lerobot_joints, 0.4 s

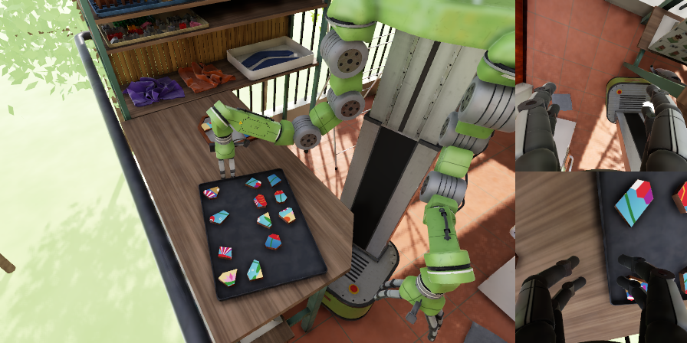R joints 40 -14 47 83 112 156 20, 365 -439 56, -1 -1 -100, 61 79 -1, 56, tips 18 -39 147, 18 32 146, -18 32 146, -18 -32 146. L joints 16 -30 60 81 56 -143 130, 396 290 39, 0 0 -100, 0 -100 0, 126, tips 18 74 147, 18 -74 147, -18 -74 147, -18 74 147. Torso joints 686. Base. Camera 875 202 872, -51 -48 -72, -68 73 -1
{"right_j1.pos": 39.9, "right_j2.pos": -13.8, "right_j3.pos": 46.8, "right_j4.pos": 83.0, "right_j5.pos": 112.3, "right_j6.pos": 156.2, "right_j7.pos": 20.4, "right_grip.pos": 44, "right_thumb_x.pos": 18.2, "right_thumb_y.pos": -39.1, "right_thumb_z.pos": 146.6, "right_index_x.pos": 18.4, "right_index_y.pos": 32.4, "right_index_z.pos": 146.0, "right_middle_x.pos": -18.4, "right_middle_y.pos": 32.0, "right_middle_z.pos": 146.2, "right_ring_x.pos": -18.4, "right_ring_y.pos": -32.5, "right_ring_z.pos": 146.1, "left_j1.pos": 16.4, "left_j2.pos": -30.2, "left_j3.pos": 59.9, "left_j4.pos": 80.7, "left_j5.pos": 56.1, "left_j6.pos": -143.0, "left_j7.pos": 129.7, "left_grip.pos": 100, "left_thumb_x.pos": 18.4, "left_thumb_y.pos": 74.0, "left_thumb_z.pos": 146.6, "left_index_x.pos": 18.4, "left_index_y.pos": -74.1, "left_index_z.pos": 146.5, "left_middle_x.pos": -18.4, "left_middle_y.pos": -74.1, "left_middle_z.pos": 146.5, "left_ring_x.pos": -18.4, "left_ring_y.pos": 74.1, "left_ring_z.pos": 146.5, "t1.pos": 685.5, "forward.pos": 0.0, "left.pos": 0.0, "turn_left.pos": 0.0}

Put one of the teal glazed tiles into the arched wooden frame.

{"right_j1.pos": 24.4, "right_j2.pos": -3.9, "right_j3.pos": 42.4, "right_j4.pos": 75.9, "right_j5.pos": 117.6, "right_j6.pos": 151.0, "right_j7.pos": 13.9, "right_grip.pos": 44, "right_thumb_x.pos": 18.2, "right_thumb_y.pos": -36.1, "right_thumb_z.pos": 146.6, "right_index_x.pos": 18.4, "right_index_y.pos": 35.0, "right_index_z.pos": 146.4, "right_middle_x.pos": -18.4, "right_middle_y.pos": 36.0, "right_middle_z.pos": 146.2, "right_ring_x.pos": -18.4, "right_ring_y.pos": -36.0, "right_ring_z.pos": 146.5, "left_j1.pos": 16.5, "left_j2.pos": -30.3, "left_j3.pos": 60.0, "left_j4.pos": 80.7, "left_j5.pos": 56.2, "left_j6.pos": -143.0, "left_j7.pos": 129.7, "left_grip.pos": 100, "left_thumb_x.pos": 18.4, "left_thumb_y.pos": 74.0, "left_thumb_z.pos": 146.6, "left_index_x.pos": 18.4, "left_index_y.pos": -74.1, "left_index_z.pos": 146.5, "left_middle_x.pos": -18.4, "left_middle_y.pos": -74.1, "left_middle_z.pos": 146.5, "left_ring_x.pos": -18.4, "left_ring_y.pos": 74.1, "left_ring_z.pos": 146.5, "t1.pos": 685.5, "forward.pos": -0.1, "left.pos": -0.1, "turn_left.pos": 0.0}
